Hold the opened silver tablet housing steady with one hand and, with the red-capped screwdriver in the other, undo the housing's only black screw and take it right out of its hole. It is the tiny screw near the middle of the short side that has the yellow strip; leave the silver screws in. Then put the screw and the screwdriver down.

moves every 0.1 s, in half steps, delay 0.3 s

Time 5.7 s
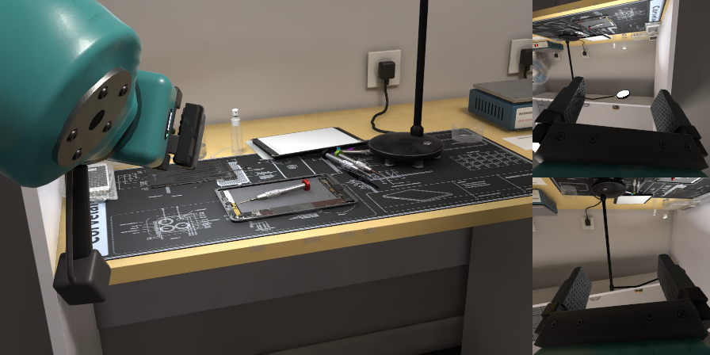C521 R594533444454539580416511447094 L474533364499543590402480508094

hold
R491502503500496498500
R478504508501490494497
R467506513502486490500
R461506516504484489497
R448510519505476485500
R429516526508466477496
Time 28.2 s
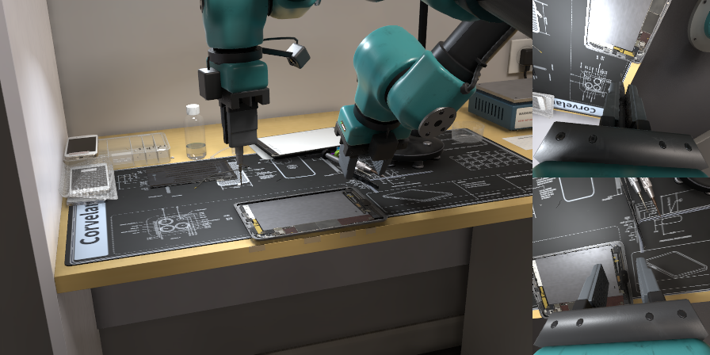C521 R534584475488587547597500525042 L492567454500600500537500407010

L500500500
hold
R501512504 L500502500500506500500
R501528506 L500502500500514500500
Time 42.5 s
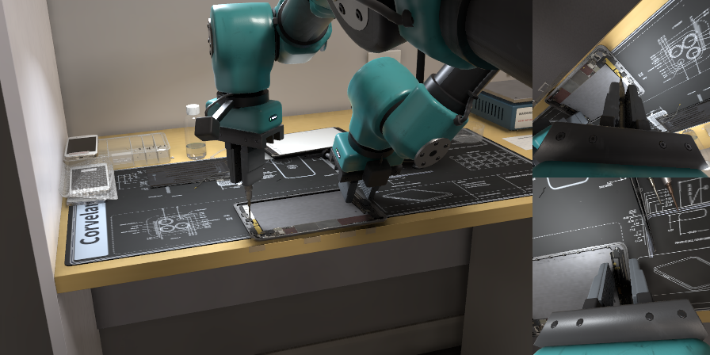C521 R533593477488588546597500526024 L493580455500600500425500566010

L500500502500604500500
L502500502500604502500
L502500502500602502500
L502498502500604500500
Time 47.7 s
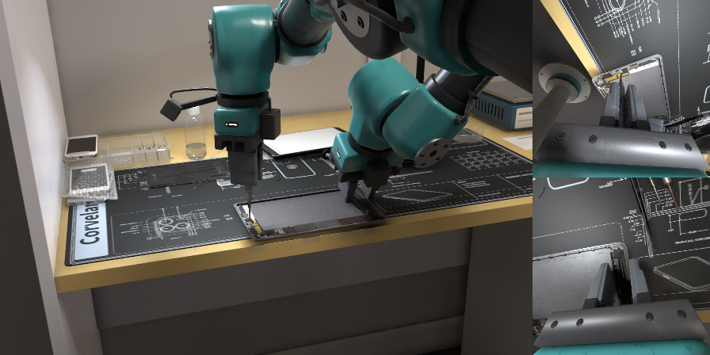C521 R533593477487588546597500526024 L493580456500600500521500598010

L502506498500394500500
L502506498500394500500
L502506498500394500500
L502506498500394500500
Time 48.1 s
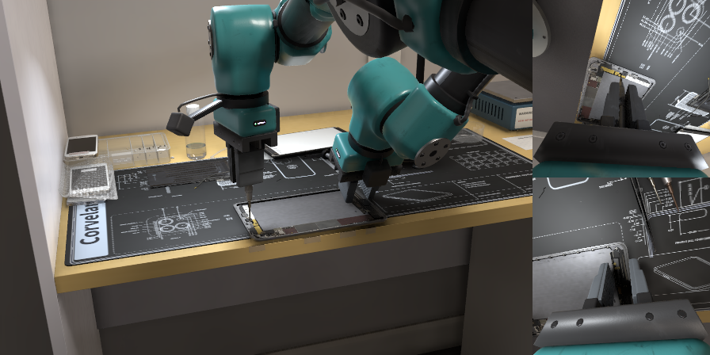C521 R533593477487588546597500526024 L493580455500600500446500584010

L502504498500410500500
L500498500500450500500
L500494500500498500500
L500494500500552500500
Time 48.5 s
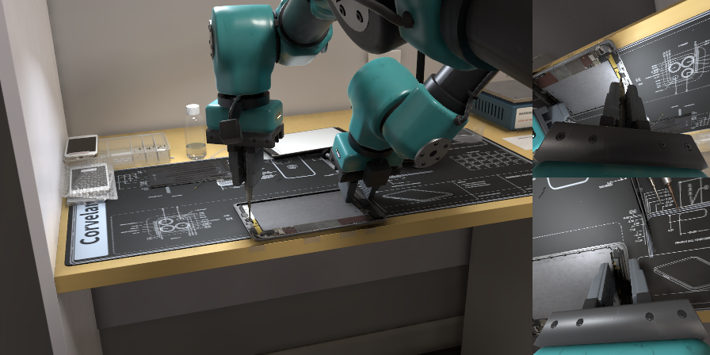C521 R533593477487588546597500526024 L493580455500600500403500524010

L500498500500588500500
L498500502500602500500
L498500502500602500500
L500500502500602500500
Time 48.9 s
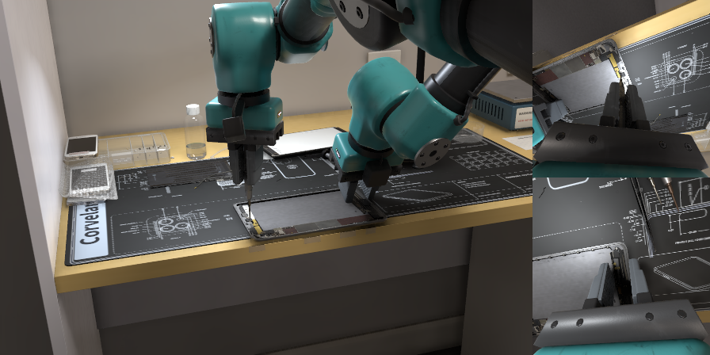C521 R533593477487588546597500526024 L493579455500600500407500537010

L500500502500604500500
L500500502500606500500
L500500502500604502500
L500500502500602502500
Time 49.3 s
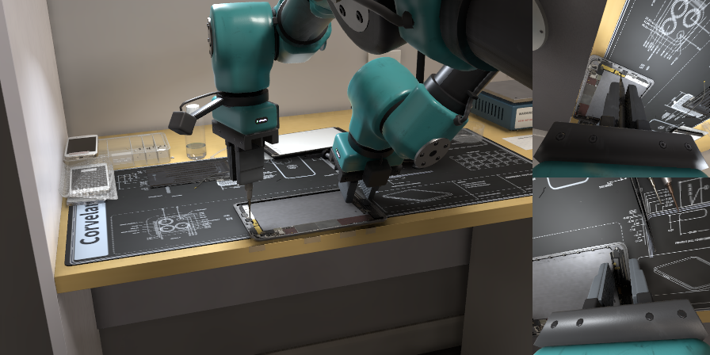C521 R533593477487588546597500526024 L493579456500600500458500591010

L502500500498606500500
L502500500498604500500
L502498502500602500500
L500498502500604500500
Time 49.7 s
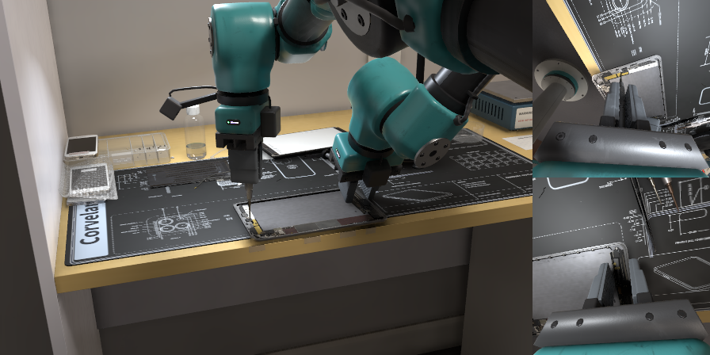C521 R533593477487588546597500526024 L493580456500600500535500594010

L500500500500604500500
L502500500500604500500
L502500500500604500500
L502500500500606500500
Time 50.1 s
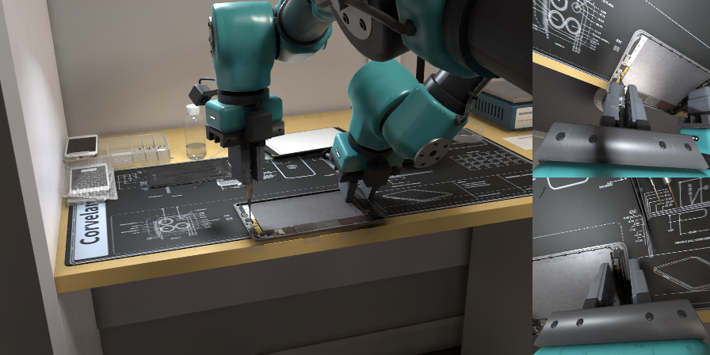C521 R533593477488588546597500526024 L493579456500600500590500543010

L500500498500608500500
L502500498500606500500
L502500500500608500500
L502500500500608500500
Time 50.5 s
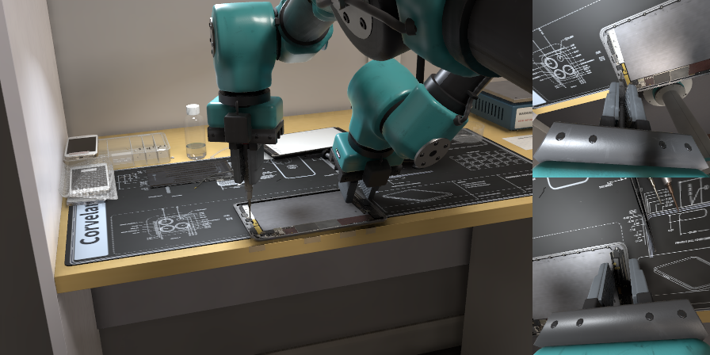C521 R533593477488588546597500526024 L494580456500600500594500466010

L500500498500608500500
L500500498500606500500
L498498498500606500500
L498500498500606500500
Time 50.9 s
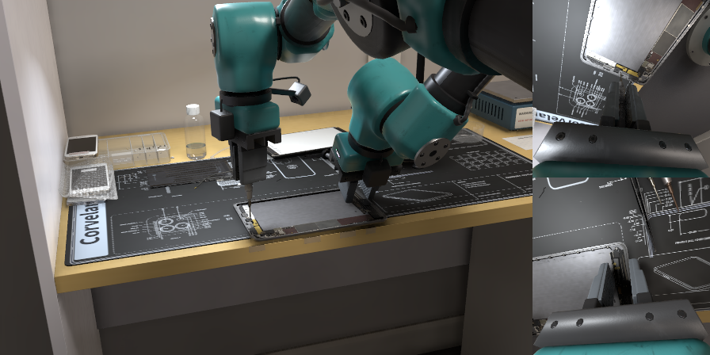C521 R533593477488588546597500526024 L494580456500600500540500408010

L498500498500602500500
L500500498500602500500
L500500498500604500500
L500500500500602500500
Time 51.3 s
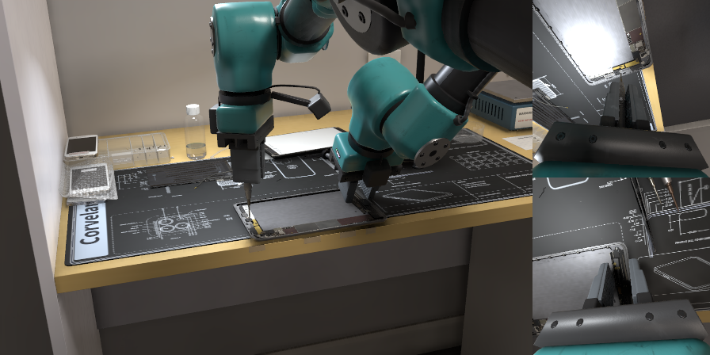C521 R533593477488588546597500526024 L494580455500600500463500407010

L498504500500574500500
L498510500500532500500
L500510500500506500500
hold
